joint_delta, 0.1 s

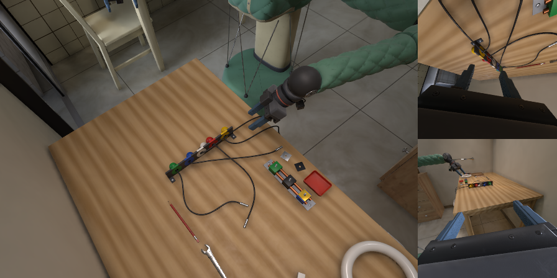R joints 33 68 -28 122 -53 36 -59, 680 -246 948, 35 92 -16, 93 -32 18, 110. L joints 117 92 -114 112 -77 53 149, 690 564 896, 55 -40 -74, 70 70 14, 56. Torso joints 477. Camera 1079 893 1642, -27 -43 -86, -74 66 -10

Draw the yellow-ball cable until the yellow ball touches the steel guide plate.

R501500500500500500500500 L506513521513491518498531
